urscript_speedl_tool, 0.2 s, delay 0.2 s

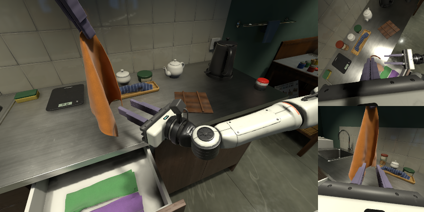R -99 287 362, -79 9 61, 61 0 79, 39. L -173 71 382, 14 88 45, 86 12 -49, 2. Base. Head -22 38. Camera 1364, 0 62 79, 100 0 0

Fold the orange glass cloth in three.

speedl(in_tool([-0.001, -0.001, 0.064, -0.11, 0.00, 0.01]), a=5) # right
rq_move(176) # right
speedl(in_tool([0.000, 0.000, 0.000, 0.00, 0.00, 0.00]), a=5) # left
rq_move(247) # left
set_base([0.000, 0.000, 0.00])
set_head([0.00, 0.00])
